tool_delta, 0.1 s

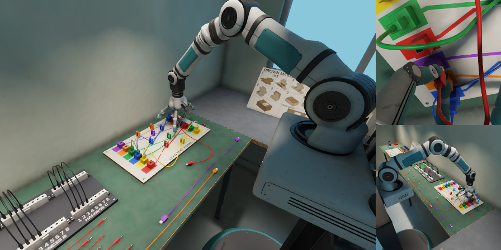R -14 546 920, 7 99 10, -89 2 45, 79, tips 0 -7 146, 111 -36 129, 69 94 130, -3 19 147, -110 -36 130. Base. Camera 1367, 4 54 84, 100 -7 0

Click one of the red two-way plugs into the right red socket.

R503501478497500485485t500512492i501501500m500500499r503481491l499500499
